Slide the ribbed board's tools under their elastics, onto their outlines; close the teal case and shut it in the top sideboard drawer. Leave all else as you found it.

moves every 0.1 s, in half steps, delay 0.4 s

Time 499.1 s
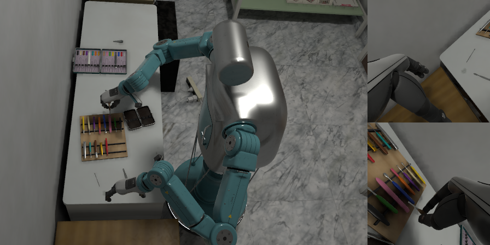C554 R463839504490598519402494482000t515537625i516557625m507544572e520810564 L492815388500600500600500509096t515512623i521394624m504394625e569798350

R480502608514502506500e535468562
R480500608512504508500e536464557
R480500608512504508500
R481502610514504506500
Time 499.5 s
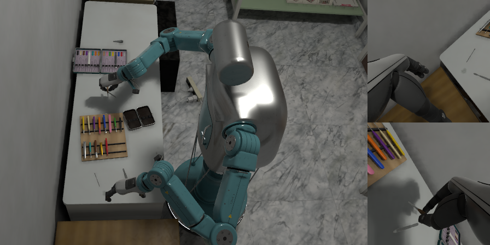C554 R458839528487595529402491484000t515537625i516557625m507544572e526805579 L492815388500600500600500509096t515512623i521394624m504394625e569797350

R480502608514504506500
R480500608512504508500
R481500604512504508500
R485502590512502508500
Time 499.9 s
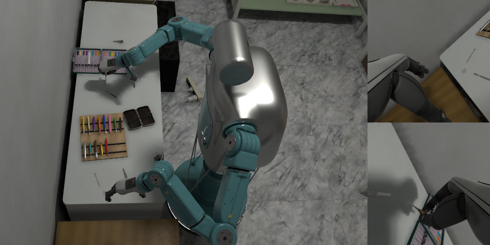C554 R454839549483591537402488485000t515537625i516557625m507544572e534798591 L492815388500600500600500509096t515512623i521394624m504394625e569797350

R488506570510502505500
R493518539506502503500
R495532510
R499534499
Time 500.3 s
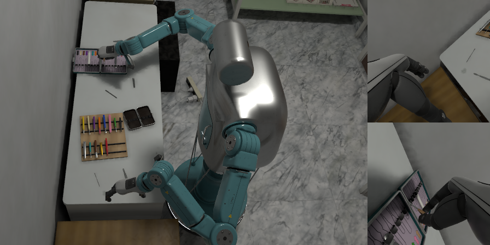C554 R448839575479586547402484487000t515537625i516557625m507544572e541793598 L492815388500600500600500509096t515512623i521394624m504394625e569797350

R500524497e497506497
R501512499e497498500
hold
hold
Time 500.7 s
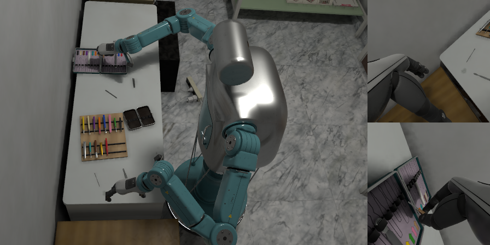C554 R447844582478584550402482487000t515537625i516557625m507544572e543793599 L492815388500600500600500509096t515512623i521394624m504394625e569797350

hold
R499500499
R500498497500502500500
R500498494
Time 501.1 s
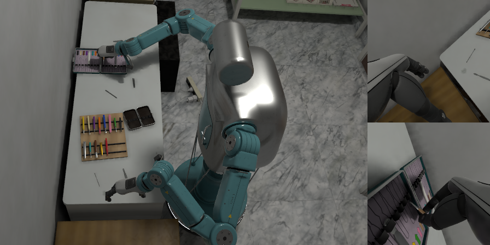C554 R447846582478584550402482487000t515537625i516557625m507544572e542793599 L492815388500600500600500509096t515512623i521394624m504394625e569797350

R499498493
R500500492
R502502490
R501502489
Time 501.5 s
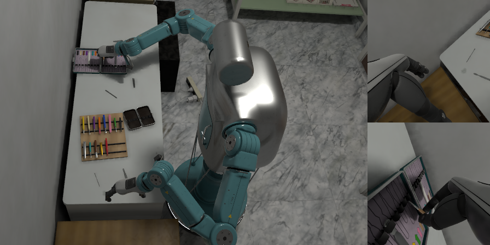C554 R447846582478584550402482488000t515537625i516557625m507544572e542793599 L492815388500600500600500509096t515512623i521394624m504394625e569797350

R500500492
R500500494
hold
hold
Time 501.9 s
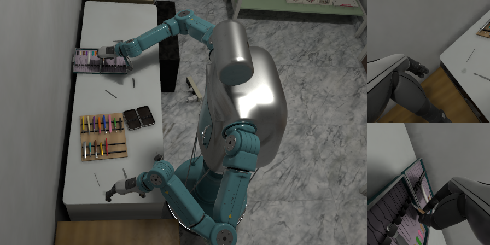C554 R447846580478584550402482488000t515537625i516557625m507544572e542794598 L492815388500600500600500509096t515512623i521394624m504394625e569797350

hold
Rt500501500i500499500
Rt501500500i500499500
Rt500499500i500501500
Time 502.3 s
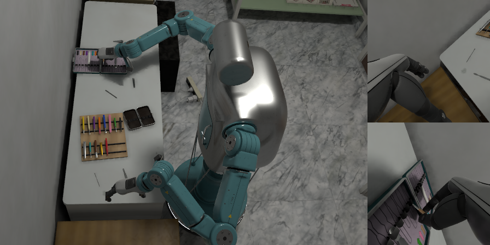C554 R447846579478584550402482488000t515537625i516557625m507544572e541795598 L492815388500600500600500509096t515512623i521394624m504394625e569797350

Rt500498500i500502500
Rt500497500i500503500
Rt500497500i500503500
Rt500497500m500500501
Rm500500502
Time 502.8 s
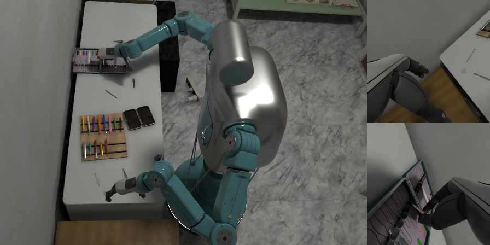C554 R447846579478584550402482488000t515536625i516557626m507544572e541795598 L492815388500600500600500509096t515512623i521394624m504394625e569797350

hold
hold
hold
hold
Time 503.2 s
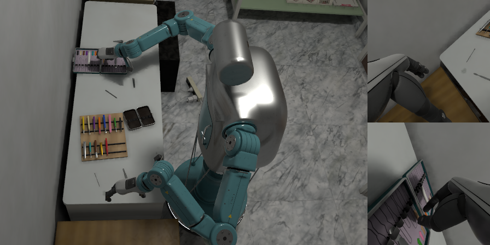C554 R447846579478584550402482488004t515533625i516561625m507544572e541795598 L492815388500600500600500509096t515512623i521394624m504394625e569797350

R502470490
R504446475
R508454449494500497500
R509476427489498494500
R510490413488496492500
R511496403488496492500
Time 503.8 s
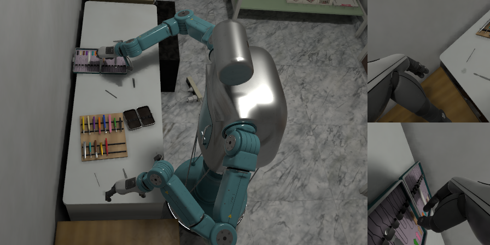C554 R447842577478584550402482488005t515532625i516561626m507544574e541794598 L492815388500600500600500509096t515512623i521394624m504394625e569797350

R514500397487498495500e462524462
R513500396487498495500
R512498397486496494500
R513498399488496492500
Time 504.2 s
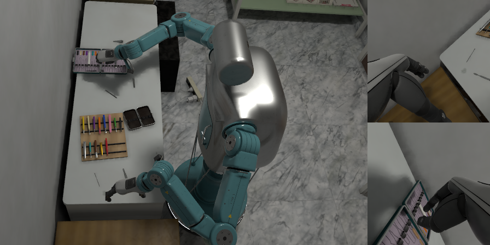C554 R450837561481588543402485487005t515532625i516561626m507544574e537795595 L492815388500600500600500509096t515512623i521394624m504394625e569797350

R513498399488498492500
R512498397486498494500
R512498397486496494500e467516441
R514498397486496494500e467512438
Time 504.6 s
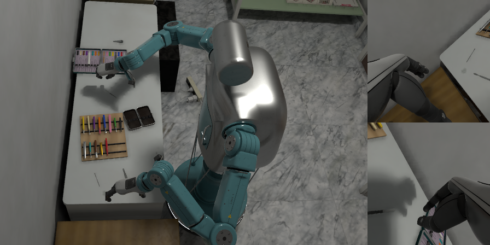C554 R453837538484593534402488486005t515532625i516561626m507544574e529801586 L492815388500600500600500509096t515512623i521394624m504394625e569798350

R514498397486496494500
R513500399486498494500
R513500399486498494500
R513498399488496492500
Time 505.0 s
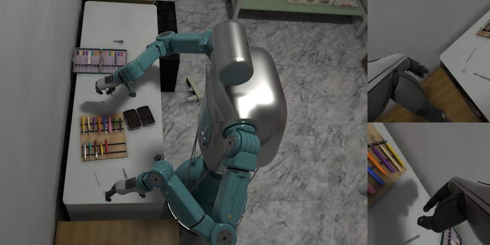C554 R456837516488596525401492485005t515532625i516561626m507544574e522806572 L492815388500600500600500509096t515512623i521394624m504394625e569798350

R513498399487496495500
R513498399487496495500e486500429
R513500399486496494500e489498429
R513498401486498494500e493498428
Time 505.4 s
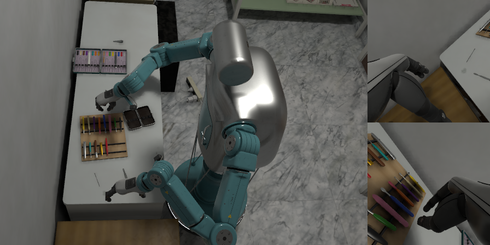C554 R460837493493599515401496483005t515532625i516561626m507544574e516809557 L492815388500600500600500509096t515512623i521394624m504394625e569798350

R511498414487498495500
R509498435492498497500
R506500465496498498500
R502500487
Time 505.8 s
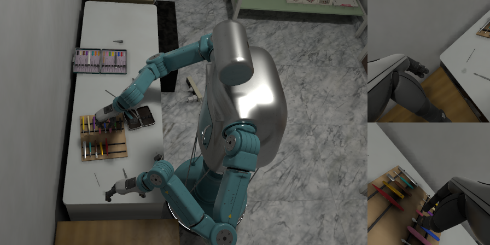C554 R463837471498600505402499481005t515532625i516561626m507544574e513810541 L492815388500600500600500509096t515512623i521394624m504394625e569797350

hold
hold
R502520496
R505536490
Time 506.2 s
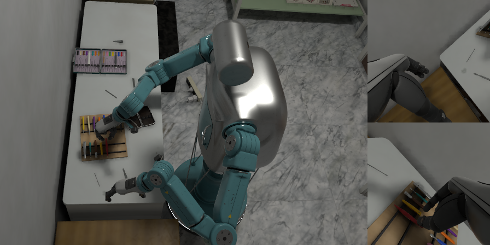C554 R465836459500600501402500480005t515532625i516561626m507544574e513809530 L492815388500600500600500509096t515512623i521394624m504394625e569798350

R508538490
R505530493
R503524497
R504518499
R507510502
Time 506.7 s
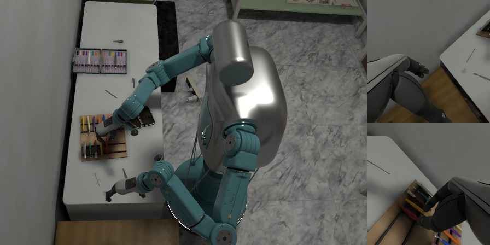C554 R465840458500600501402500480005t515532625i516561626m507544574e514811529 L492815388500600500600500509096t515512623i521394624m504394625e569798350

R510504502
R510500502
hold
R497502500
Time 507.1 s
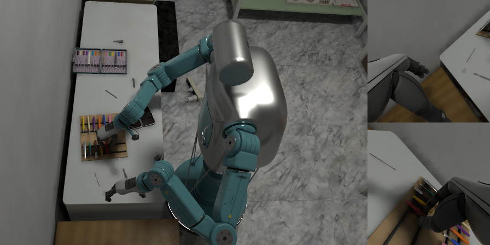C554 R466846457500600500402500480005t515532625i516561626m507544574e516813529 L492815388500600500600500509096t515512623i521394624m504394625e569798350

R493504498
R493506498
R496506498
R499506499
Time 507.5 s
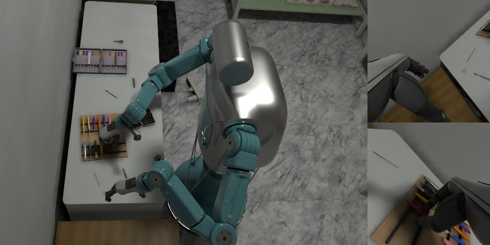C554 R468846457500600500402500480005t515532625i516561626m507544574e517814530 L492815388500600500600500509096t515512623i521394624m504394625e569798350

R500504500
hold
hold
hold
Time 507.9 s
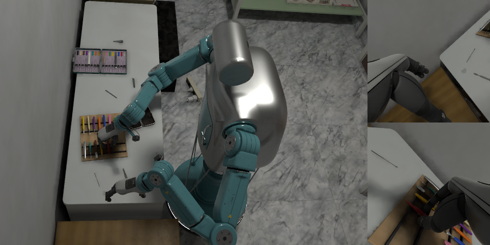C554 R466847457500600500402500480005t515532625i516561626m507544574e517814529 L492815388500600500600500509096t515512623i521394624m504394625e569798350

Rt500507500i500495500
hold
Ri500494500
Rt500502499i500498499
Rt501503499i501497499m500499499
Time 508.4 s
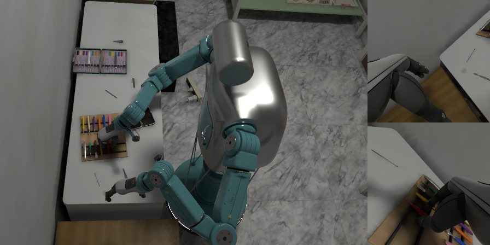C554 R466848457500600500402500480005t515532625i516561626m507544574e517814529 L492815388500600500600500509096t515512623i521394624m504394625e569798350

hold
Rm500500498
Rt500503499
hold
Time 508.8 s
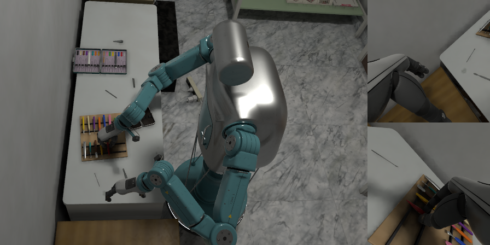C554 R466848457500600500402500480000t515536625i516558626m507544574e517814529 L492815388500600500600500509096t515512623i521394624m504394625e569798350

hold
R500474506
R501452516e485484516
R501460545501502499500e487486536
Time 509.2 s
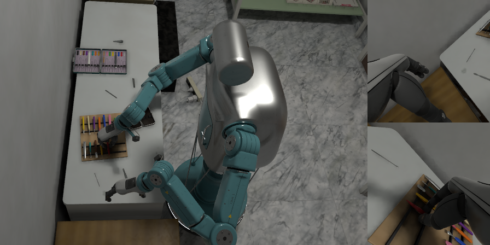C554 R466848457500600500402500480000t515537625i516558626m507544572e517814529 L492815388500600500600500509096t515512623i521394624m504394625e569798350

R501480575507504496500
R501492596510504496500
R501498608510504496500
R501500610510504496500
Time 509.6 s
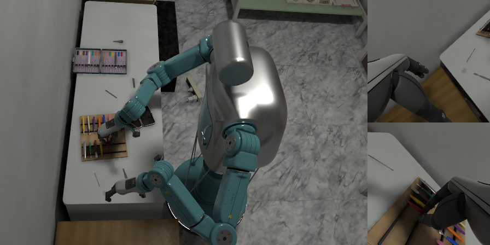C554 R467841459500600500402500480000t515537625i516558626m507544572e515812530 L492815388500600500600500509096t515512623i521394624m504394625e569798350

R502500612512504495500
R502500612512506495500e516488583
R502502612510506496500e520484582
R499500612510504496500e526482579
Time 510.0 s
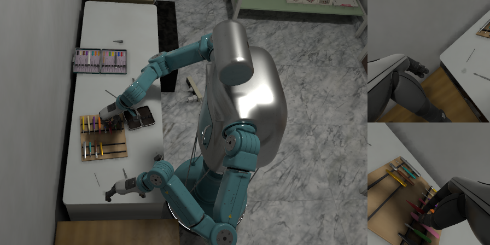C554 R467840478502600506402503483000t515537625i516558626m507544572e516812545 L492815388500600500600500509096t515512623i521394624m504394625e569797350

R501500610512504495500e529480574
R502500612512506495500e531476572
R502502612510506496500
R501500610510504496500
